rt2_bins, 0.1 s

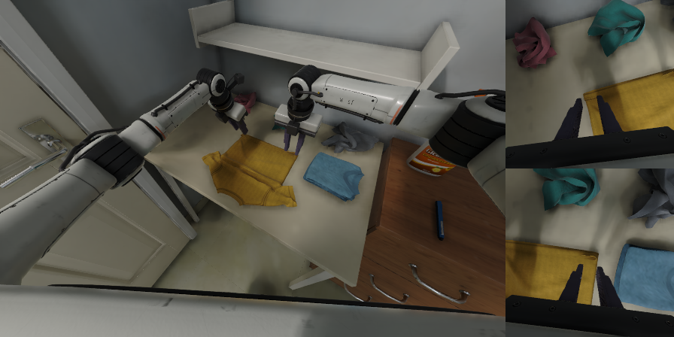R 596 -118 867, 14 -8 -99, -46 -89 1, 30. L 704 83 866, 39 -23 -89, -56 -83 -3, 34. Base. Head 3 52. Camera 145 4 1308, 62 3 -78, 5 -100 0

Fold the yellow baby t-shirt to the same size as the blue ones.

0 131 128 127 127 128 126 194 129 127 127 125 128 134 188 128 128 128 128 128
